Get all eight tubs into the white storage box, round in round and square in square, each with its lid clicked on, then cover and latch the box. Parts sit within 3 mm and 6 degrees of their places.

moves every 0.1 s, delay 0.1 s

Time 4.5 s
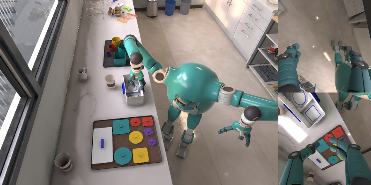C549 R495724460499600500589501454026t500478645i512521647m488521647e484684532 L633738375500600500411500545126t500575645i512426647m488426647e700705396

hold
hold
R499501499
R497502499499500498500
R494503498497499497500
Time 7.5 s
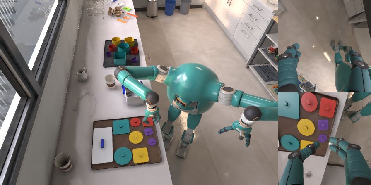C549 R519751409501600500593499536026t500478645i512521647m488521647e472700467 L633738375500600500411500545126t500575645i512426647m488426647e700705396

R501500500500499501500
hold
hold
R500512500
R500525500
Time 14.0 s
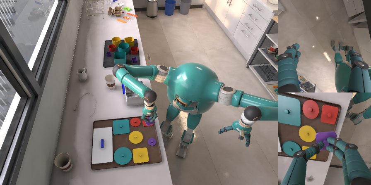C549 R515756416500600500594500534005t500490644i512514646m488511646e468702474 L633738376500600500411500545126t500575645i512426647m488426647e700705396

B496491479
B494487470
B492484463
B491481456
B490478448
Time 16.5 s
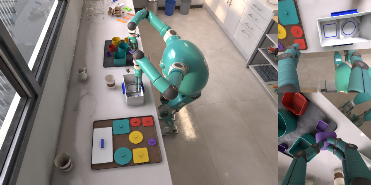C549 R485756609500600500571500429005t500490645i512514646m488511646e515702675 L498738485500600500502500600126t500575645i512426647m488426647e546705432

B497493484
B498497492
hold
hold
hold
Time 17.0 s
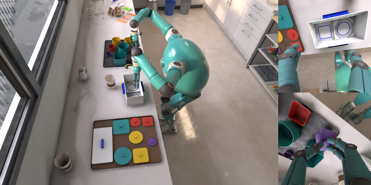C549 R488756616500600500568500427005t500490645i512514646m488511646e523702682 L496738492500600500507500600126t500575645i512426647m488426647e540705438

hold
hold
hold
R495506499500507500500
R490512498500514500500
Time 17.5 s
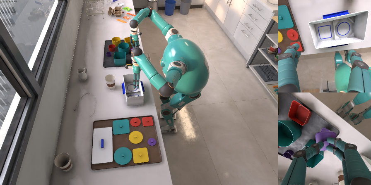C549 R487756616500600500567500426005t500490645i512514646m488511646e523702682 L496738492500600500507500600126t500575645i512426647m488426647e540705438

R489515498500517500500
R489515498500517500500
R489515498500517500500
R489514497500517500500
R490515498500517500500
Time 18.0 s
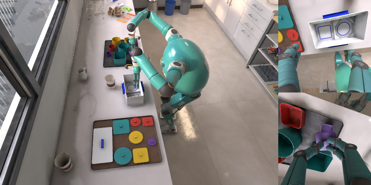C549 R481765615500600500537500407005t500490645i512514646m488511646e518705679 L496738492500600500507500600126t500575645i512426647m488426647e540705438

R491516498500516500500
R492520499500512501500e495505497
R495523499500507500500e496505498
R497520499
R499514500
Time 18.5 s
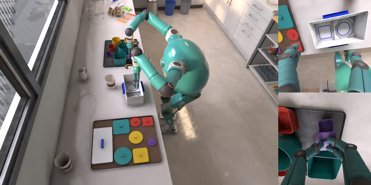C549 R478775614501600500519500402005t500490645i512514646m488511646e516707677 L496738492500600500507500600126t500575645i512426647m488426647e540705438

R500507500
R500504500
R500502500
hold
hold
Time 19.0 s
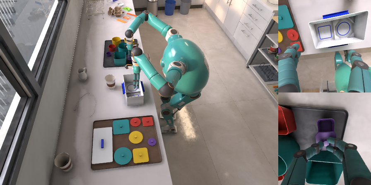C549 R477778614500600500520500402005t500490645i512514646m488511646e515709677 L496738492500600500507500600126t500575645i512426647m488426647e540706438

R511500502
R521501503
R522504503
R517507502
R509508501
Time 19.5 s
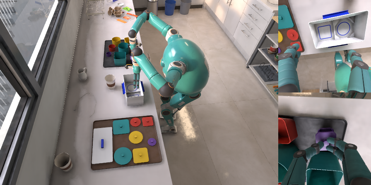C549 R485779615500600500520500402005t500490645i512514646m488511646e518709680 L496738492500600500507500600126t500575645i512426647m488426647e540706438

R503507501
hold
R500501500
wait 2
Rt500515493i500485493
R500501500
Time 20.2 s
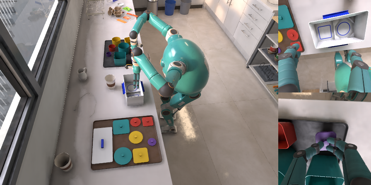C549 R487782615500600500520500402005t500490645i512514646m488511646e519710682 L496738492500600500507500600126t500575645i512426647m488426647e540706438

R500503500
R500505500
R500506500
R500506500
R500505500
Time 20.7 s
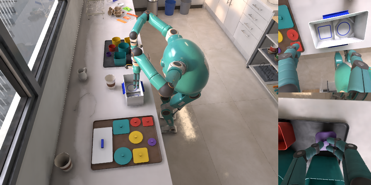C549 R487784615500600500520500402005t500490645i512514646m488511646e518711681 L496738492500600500507500600126t500575645i512426647m488426647e540706438

R500506500
R500507500
hold
R501507500
hold
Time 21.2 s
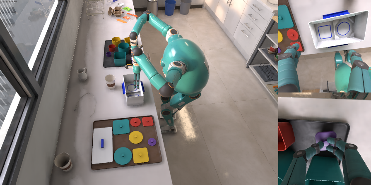C549 R486784615500600500520500402005t500490645i512514646m488511645e518712681 L496738492500600500507500600126t500575645i512426647m488426647e540706438

hold
R500497501
R500486504e505491501
R496475513
R493470523499501500500
R490469531500502500500
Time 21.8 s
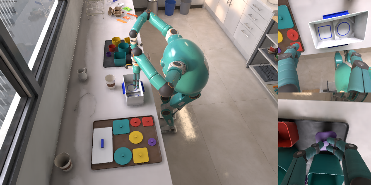C549 R486778618500600500520500402005t500490645i512514646m488511645e521709683 L496738492500600500507500600126t500575645i512426647m488426647e540705438

R488468536500502500500
R488468537500502500500
R489469537500503500500
R489469537e516492507
R489472535501502500500
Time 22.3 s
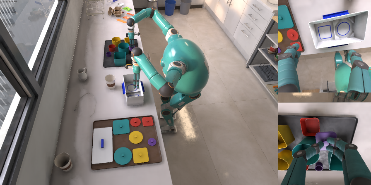C549 R480761637500600499515499401005t500490645i512514646m488510645e532705690 L496738492500600500507500600126t500575645i512426647m488426647e540705438

R490486528501502500500
R493500520500502500500
R496509511
R499511504
R500509500501500501500
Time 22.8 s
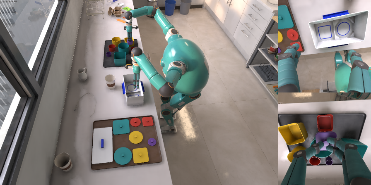C549 R475756650501600499512499401005t500490645i512514646m488510645e536705693 L496738492500600500507500600126t500575645i512426647m488426647e540705438

R500505500
R500502500
hold
hold
R512502500
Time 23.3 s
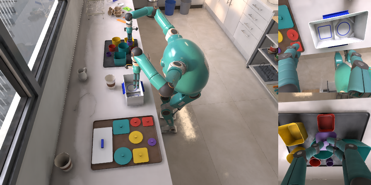C549 R475758651500600500512500401005t500490645i512514646m488510645e536706693 L496738492500600500507500600126t500575645i512426647m488426647e540705438

R523505501
R526513501
R521523501
R512532501
R503537500
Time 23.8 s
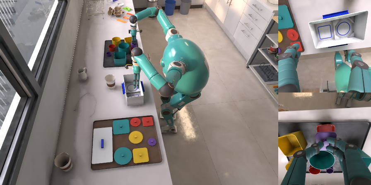C549 R486766651499600500512500401005t500490645i512514646m488510645e544707698 L496738492500600500507500600126t500575645i512426647m488426647e540705438

R500537500e497507501
R500533500e496506500
R500524500e497504500
R500515500
R500508500
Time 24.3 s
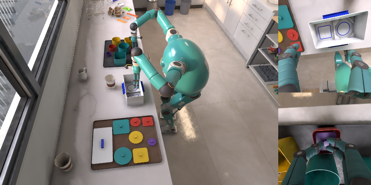C549 R486783651500600500512500401005t500490645i512514646m488511645e543711698 L496738492500600500507500600126t500575645i512426647m488426647e540705438

R500505500
hold
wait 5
R500501500
R500499500
R501499500499499499500
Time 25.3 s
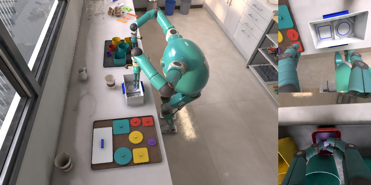C549 R486783651500600500512500401005t500490645i512514646m488511645e542711698 L496738492500600500507500600126t500575645i512426647m488426647e540705438

R501499499
R501500499500499500500
hold
R500502500
R500504500
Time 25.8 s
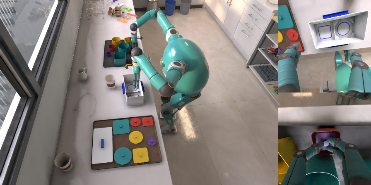C549 R487783651500600500514500401005t500490645i512514646m488511645e542711698 L496738492500600500507500600126t500575645i512426647m488426647e540705438

hold
R500503501
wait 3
R500502501t500508497i500493498m500494498
R500501501t500499500i500499500m500499500
R500500501t500498500i500501500m500501500
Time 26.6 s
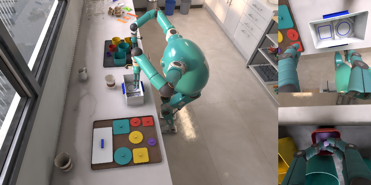C549 R486783651500600500514500401006t500490645i512514646m488511646e542712698 L496738492500600500507500600126t500575645i512426647m488426647e540705438

Rt500497500i500502500m500502500
R500499500t500497500i500504500m500504500
R500498499t500491500i500507500m500508500
R500496498t500491500i500508500m500509500
R500492498i500504500m500506500
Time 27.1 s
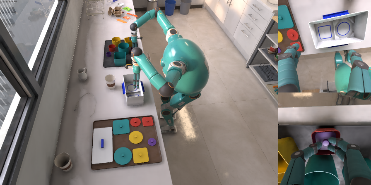C549 R487782651500600500514500401019t500483645i512520646m488517646e543711698 L496738492500600500507500600126t500575645i512426647m488426647e540705438

R500484499i500500501
R500476500i500498500
R500467500
R501461500t500500501
R500462500
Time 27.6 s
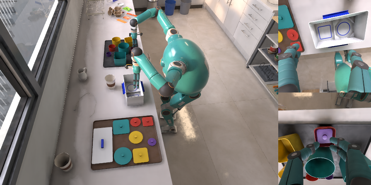C549 R486770650500600500514500401026t500478645i512521646m488521646e544709698 L496738492500600500507500600126t500575645i512426647m488426647e540705438

R500468500
R500482500
R500494500
hold
hold
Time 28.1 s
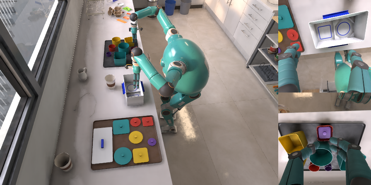C549 R487758650500600500513500401026t500478646i512521646m488521646e544706697 L496738492500600500507500600126t500575645i512426647m488426647e540705438

hold
B501501505
B502504512
B503507521
B503509529
B504511538
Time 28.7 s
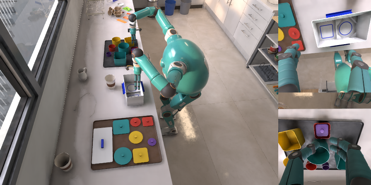C549 R483758645500600500517500401026t500478646i512521646m488521646e539706694 L498738487500600500503500600126t500575645i512426647m488426647e544705435

B505514546
B506516552
B507518558
R500500499 B508520565
B508522570
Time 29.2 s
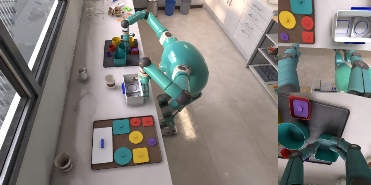C549 R466758612500600500537500407026t500478646i512521646m488521646e507706668 L512738460500600500483500598126t500575645i512426647m488426647e572705417

B508523573
B509524577
R501500500 B509524580
B509525581
B509525581
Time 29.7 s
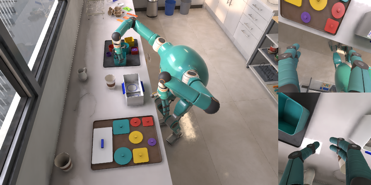C549 R454759566500600500560500420026t500478646i512521646m488521646e481706635 L538738432500600500458500591126t500575645i512426647m488426647e603705406

B508525580
B508525579
B508524577
B508522573
B508521569
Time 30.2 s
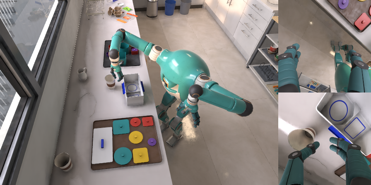C549 R457759506500600500583500444026t500478646i512521646m488521646e460706576 L581738407500600500430500572126t500575645i512426647m488426647e655705405

B508520564
B507518559
B506516552
B505514545
B505511537
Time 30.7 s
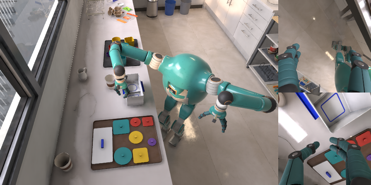C549 R469759470500600500593500462026t500478646i512521646m488521646e457706543 L611738399500600500417500556126t500575645i512426647m488426647e680705411

B504509529
B503506521
B501504513
hold
hold
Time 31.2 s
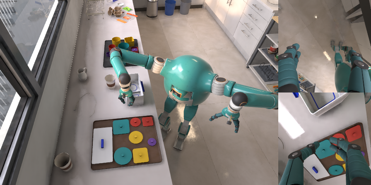C549 R478759454500600500596500472026t500478646i512521646m488521646e458706526 L626738397500600500412500547126t500575645i512426647m488426647e693705416

hold
hold
hold
hold
hold
R509504494500497500500
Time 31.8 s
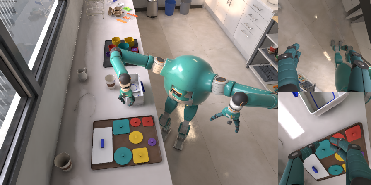C549 R478759454500600500596500472026t500478646i512521646m488521646e458706526 L626738397500600500412500547126t500575645i512426647m488426647e693705416

R520508487500494500500
R530512480500491500500
R537515475500489500500
R541518473500487500500
R543518472500487500500e509502454
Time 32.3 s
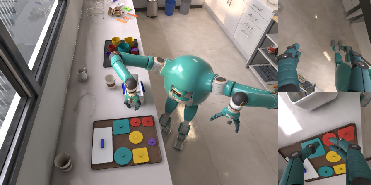C549 R490763446500600500599500484026t500478646i512521646m488521646e458707513 L626738397500600500412500547126t500575645i512426647m488426647e693705416

R544518472500487500500e513501453
R543518472499487500500e515503455
R536522477499489500500
R526525483500492499500
R513523491500496499500
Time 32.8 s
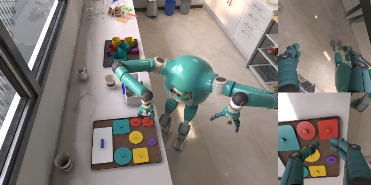C549 R513774431499600500600501508026t500478646i512521646m488521646e466709488 L626738397500600500412500547126t500575645i512426647m488426647e693705416

R504518497
R500511500
R500506501
hold
R500501500
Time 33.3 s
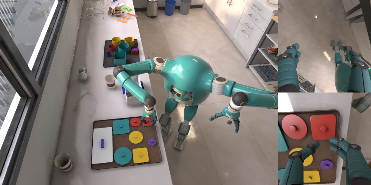C549 R516783429500600500599500512026t500478646i512521646m488521646e467714484 L626738397500600500412500547126t500575645i512426647m488426647e693705416

hold
hold
R498501509
R497503517
R496506521
R496508520
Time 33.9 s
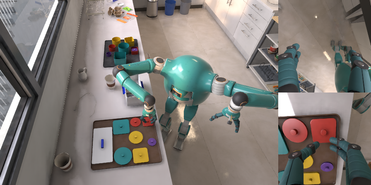C549 R516784432500600500599500512026t500478646i512521646m488521646e465714487 L626738397500600500412500547126t500575645i512426647m488426647e693705416

R497510512
R499511504
R500510500
R500508499
R500505500
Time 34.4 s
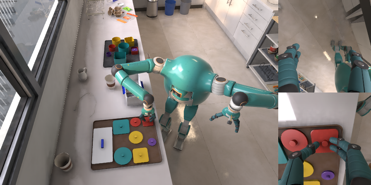C549 R514789438500600500599500512026t500478646i512521646m488521646e463716490 L626738397500600500412500547126t500575645i512426647m488426647e693705416

R500503500
R500504500500500500500
hold
Rt500499500
hold
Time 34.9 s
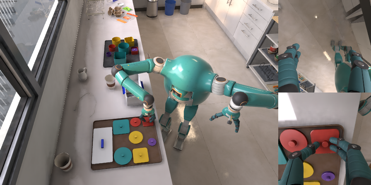C549 R514790438499600500599501512026t500478645i512521646m488521646e463717490 L626738398500600500412500547126t500575645i512426647m488426647e693705416

R500503500t500504500i500497500m500497500
Ri500496500m500496500
hold
Rt500505500i500496500m500496500
Rt500505500i500496500m500496500
Ri500496500
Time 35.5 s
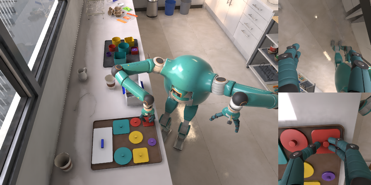C549 R514790438499600500599501512017t500482645i512516646m488517646e463717490 L626738398500600500412500547126t500575645i512426647m488426647e693705416

Rt500505500i500496500m500501500
Rt500505500i500496500
Ri500501500
Rt500506500
Rt500506499
Rt500506500
Rt500505500
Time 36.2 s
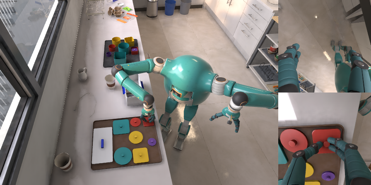C549 R514789438499600500599501512012t500487646i512516647m488518647e463717490 L626738398500600500412500547126t500575645i512426647m488426647e693705416

Rt500505500
Rt500506499
Rt500507496i500494498m500495498
Rt500513493i500489496m500490496
Rt500516491i500485494m500485495
hold
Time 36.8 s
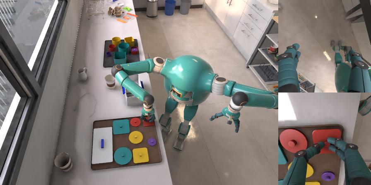C549 R514790438500600500599500512007t500492644i512514646m488518646e463717490 L626738397500600500412500547126t500575645i512426647m488426647e693705416

Ri500488496
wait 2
R500491501e500493501
R500479501e502486504
R500465500
R501457500
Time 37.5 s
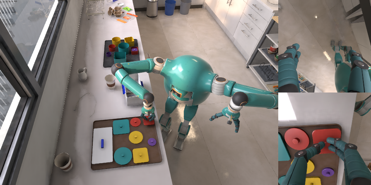C549 R514784438500600500599500512005t500492644i512513646m488517646e463714491 L626738397500600500412500547126t500575645i512426647m488426647e693705416

R500450499
R500452501
R500458501e505481504
R500468500e505484502
R500482500
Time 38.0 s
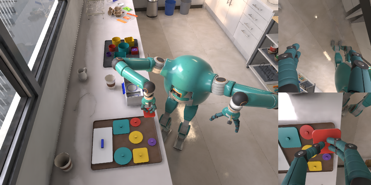C549 R514757438500600500599500512005t500492644i512513646m488517646e465702494 L626738397500600500412500547126t500575645i512426647m488426647e693705416

hold
hold
hold
B500499498
B499497492
B497494484
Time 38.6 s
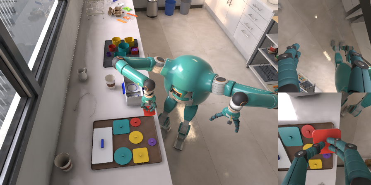C549 R514756439500600500599500511005t500492644i512513646m488517646e465702496 L625738397500600500412500547126t500575645i512426647m488426647e692705416

B495490475
B494487467
B493484459
B491481452
R500500500 B489479445
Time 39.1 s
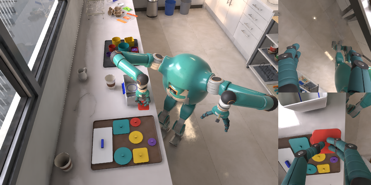C549 R501756455500600500600500499005t500492644i512513646m488517646e459702521 L606738401500600500418500557126t500575645i512426647m488426647e673705410

B488477439
B487475433
Rt500514493m500486494 B486473429
B486471425
B485470422
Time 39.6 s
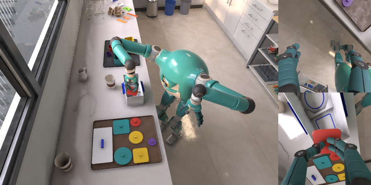C549 R483756489500600500597500477005t500492644i512513646m488517646e456702559 L574738413500600500433500574126t500575645i512426647m488426647e644705408

B484470420
B484469419
B484469418
B484469419
B484470421
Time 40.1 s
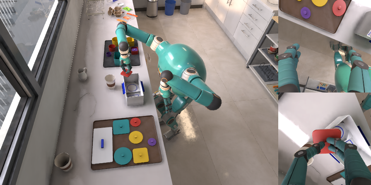C549 R471756541500600500586500449005t500492644i512513646m488516646e466702616 L534738441500600500458500591126t500575645i512426647m488426647e599705415

B485471424
B486472426
B487474430
B488476436
B489478442
